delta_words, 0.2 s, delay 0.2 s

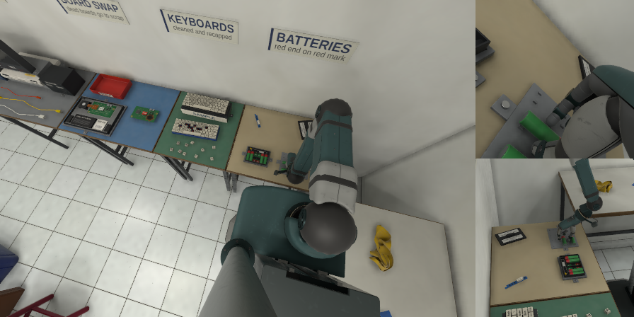R 294 1018 384, 7 99 12, 25 -13 96, 12, tips 15 26 124, 15 64 126, 6 43 74. Camera 1040, 0 93 37, 100 0 0

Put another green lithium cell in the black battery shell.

R down 1 tipaway 0 close 11t500508500i501491500m500500500
